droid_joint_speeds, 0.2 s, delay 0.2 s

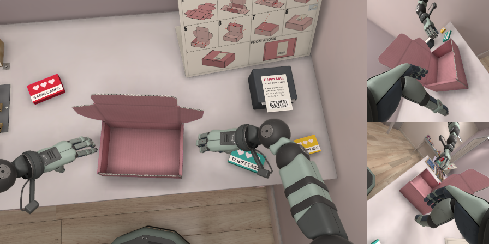R joints 119 27 24 78 -18 -55 -90, 532 -135 919, -2 16 -99, -12 98 16, 36, tips 13 15 104, 17 64 106, 3 64 105, -10 64 102. L joints 155 63 17 129 19 -5 -78, 440 207 947, 12 -13 -98, -67 72 -18, 81, tips 12 11 103, 18 -89 104, 3 -90 106, -11 -90 102. Torso joints 686. Base. Camera 362 -78 1785, 26 4 -97, 17 -98 1

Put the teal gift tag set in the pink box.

[0.26, 0.17, -0.14, 0.47, 0.19, 0.65, 0.23, 0.37, 0.000, -0.036, 0.000, 0.000, 0.036, -0.001, 0.000, 0.036, 0.000, 0.000, 0.034, 0.000, 0.01, 0.01, 0.00, 0.01, 0.01, 0.00, 0.00, 0.00, 0.000, 0.000, 0.000, 0.000, 0.000, 0.000, 0.000, 0.000, 0.000, 0.000, 0.000, 0.000, 0.000, 0.000, 0.000, 0.00]
